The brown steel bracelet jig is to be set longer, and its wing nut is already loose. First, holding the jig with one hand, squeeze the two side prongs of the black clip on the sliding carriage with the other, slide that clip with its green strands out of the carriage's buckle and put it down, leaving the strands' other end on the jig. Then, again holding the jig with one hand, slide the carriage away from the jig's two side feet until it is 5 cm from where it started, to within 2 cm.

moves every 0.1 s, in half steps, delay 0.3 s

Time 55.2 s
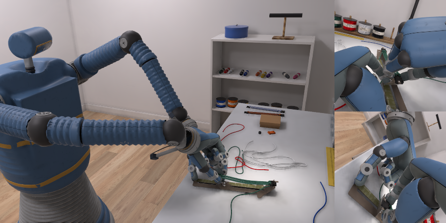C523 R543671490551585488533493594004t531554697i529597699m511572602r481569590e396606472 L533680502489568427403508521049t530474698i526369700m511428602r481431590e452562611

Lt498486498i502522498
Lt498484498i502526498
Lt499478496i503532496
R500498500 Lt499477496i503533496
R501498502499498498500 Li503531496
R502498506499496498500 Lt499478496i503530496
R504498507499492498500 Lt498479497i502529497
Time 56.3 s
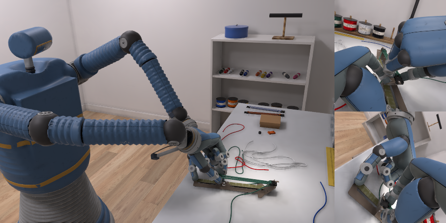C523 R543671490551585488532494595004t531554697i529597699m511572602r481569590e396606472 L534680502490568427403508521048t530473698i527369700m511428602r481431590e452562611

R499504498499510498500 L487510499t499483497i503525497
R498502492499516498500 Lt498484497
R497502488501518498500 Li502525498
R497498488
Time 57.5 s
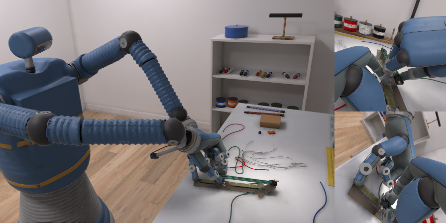C523 R543671490551585487534493594004t529555697i529598699m511572602r481569590e396605471 L534680502490568427402508521048t530473698i526369700m511428602r481431590e452562610

Lt498482497i503526497
hold
hold
R496498501 Lt498486498i502522498
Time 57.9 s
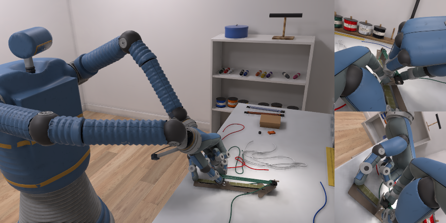C523 R544671490551585488533493594004t529555697i529598699m511572602r481569590e396606472 L534680502490568427403508521048t530473698i526369700m511428602r481431590e452562610

R492500502 Lt497489499i501519499
R487500504 Lt497492499i501516499
R485500504m500500499 Lt497493499i501515499
Rt499515495i502484495m500500503r500499503 Lt497494499i501514499
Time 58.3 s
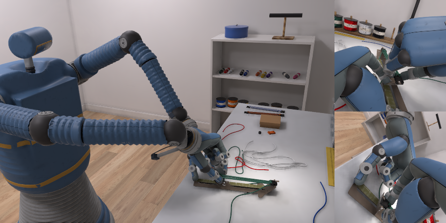C523 R543671490551585488533493594004t529555697i529598699m511572602r481569590e396605471 L534680502490568427402508521048t530473698i527369700m511428602r481431590e452562610

Rt499502499i501495499m500495507r500498508 Lt497495499i501513499
Rt498493501i499502501m499499515r500495512 L486508502i501512499
R491498505t498493501i499503501m499500513r500497513
Rt498493501i499503500 Li501512500
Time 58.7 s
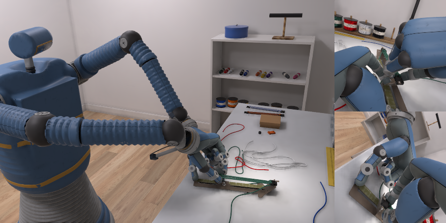C523 R543671491552585488534493594004t528555697i529599699m511571603r482568592e395605469 L534680502490568427402508521048t530473698i527370700m511428602r481431590e452562610

R492496502t500497500i500502500m500501504 Li501513500
R494488502499500504500t500499500i500502500 L485508500t497494499i501514499
R492478502501502510500t500501500 L482508501t497492499i501516499
R487472506502502514500
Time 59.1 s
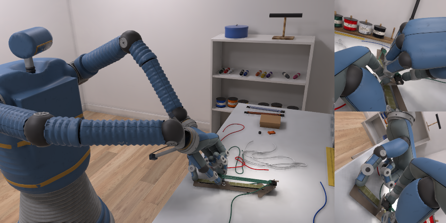C523 R542671491552585488533493594013t526547698i528601700m511570618r482564606e394604468 L534680502490567427402508521049t530473698i527369700m511428602r481431590e452562610

R482470509503504516500
R476476509503504518500
R474484510503504518500i500499500 Li501515499
R474490510503504516500 L492510500
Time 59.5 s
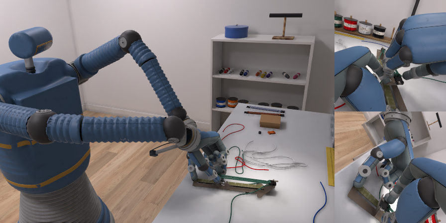C523 R541669491548587488534494594013t526548698i529603700m511570619r482564607e395603471 L533680502490568427403508521048t529473698i527369700m511428602r481431590e452561610

R477492509502502514500 L498510499
R483494505503502510500
R489494505 Lt497492499
Li501513499
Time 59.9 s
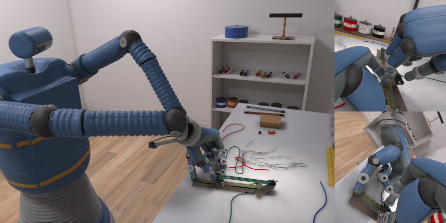C523 R537667492539592489536496593012t526548698i529602700m511570619r482564607e397600474 L533680502489568427403508521049t529474698i527370699m511428602r481431590e452562610

R495498504 Li501512500
Lt497491499
Li501511500
hold
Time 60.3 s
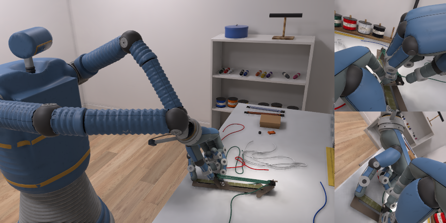C523 R536667493536593490537495593012t526548698i529602700m511570619r482564607e399600476 L533680502489568427403507521050t530476698i527371699m511428602r481431590e453562611

hold
hold
R496498499
hold
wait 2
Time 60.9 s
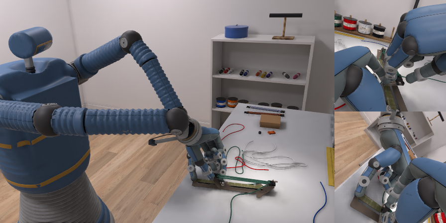C523 R536667493536593490537495593012t526548698i529602700m511570619r482564607e399600477 L533680502489568427403507521050t530476698i527372700m511428602r481431590e453562611

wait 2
R495502504498500501500 L494508500
R495508504496502501500 L496508499
R497512503
R497514503496502501500
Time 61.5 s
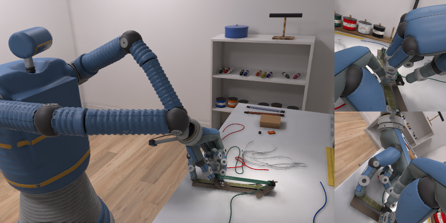C523 R537667492536593490537495593012t526548698i529602700m511570619r482564607e399600477 L533680502489568427403507521050t530476698i528372700m511428602r481431590e453562611

R497510503496502501500
R495508504
R495504504496502499500
hold
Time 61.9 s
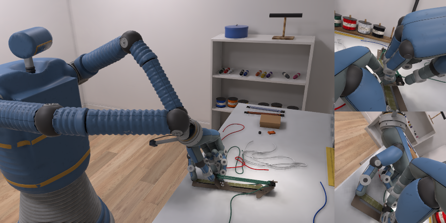C523 R537669493535593489537497593012t526548698i529602700m511570619r482564607e400601478 L533680502489568427403507522050t529477698i528372700m511428602r481431590e453562611

hold
Rt500504500i500497500
Rt500505500i500496500
Rt501500500i500496500
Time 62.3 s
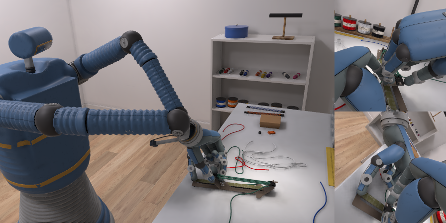C523 R537670493535593487538499592012t526548698i529601700m511570619r482564607e399601478 L533680502489568427403507522050t529477698i528372700m511428602r481431590e453562611

Rt500499500i500495500
Ri501494500
Ri501494500
Ri501493500
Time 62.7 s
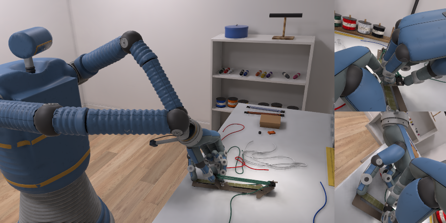C523 R537670492535593486538499592010t526549698i529599700m511570619r482564607e399600477 L533680502489568427403507522050t529477698i528372700m511428602r481431590e453563611

Rt500502499i500496499
Rt501511497i502488496m500500498r500501498
Rt502521494i504480492m500499495r500500495
Rt503526492i505474490m500499495r500500495 L495508504
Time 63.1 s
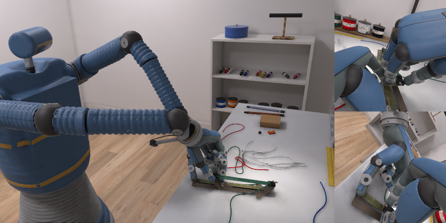C523 R537670493535593486538499592009t526548698i529595701m511570619r482564607e399600477 L533680502489568427403507522050t529477698i528372700m511428602r481431590e453563611

Ri504476491m500500495r500500495
R492502502m500500495r500500495 Lt498490499i499509499
Rm500500495r500501495
R492504500m500500495r500501496
